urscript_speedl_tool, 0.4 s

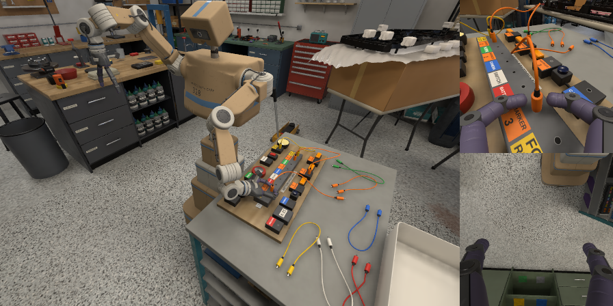R -553 330 940, -1 100 -2, 80 0 -60, 126, tips 0 -74 146, 0 74 147. L 194 659 623, 84 38 38, 43 -5 -90, 23, tips 0 21 130, 0 -19 131. Base. Camera 1551, 0 60 80, 100 0 0

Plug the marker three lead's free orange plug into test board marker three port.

speedl(in_tool([0.000, 0.000, 0.000, 0.00, 0.00, 0.00]), a=5) # right
rq_move(0) # right
set_thumb([0.000, 0.000, 0.000]) # right
set_index([0.000, 0.000, 0.000]) # right
speedl(in_tool([0.002, -0.001, -0.014, 0.00, 0.00, 0.00]), a=5) # left
rq_move(210) # left
set_thumb([0.000, -0.004, -0.001]) # left
set_index([0.000, 0.004, 0.000]) # left
set_base([0.000, 0.000, 0.000])
